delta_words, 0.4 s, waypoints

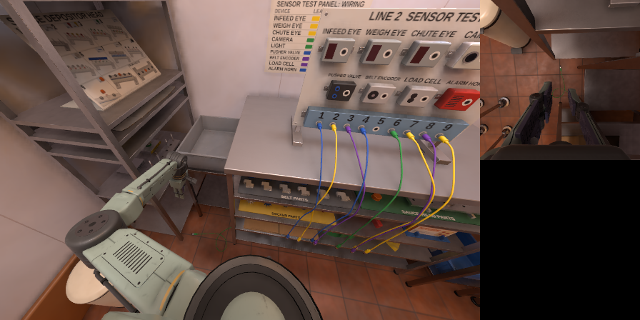R -311 721 480, -17 99 1, 19 3 98, 28. Base. Head 10 45. Camera 1314, 0 71 71, 100 0 0

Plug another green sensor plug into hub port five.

R left 33 down 73 near 10 tipaway 2 ccw 6 B500500500 E500500
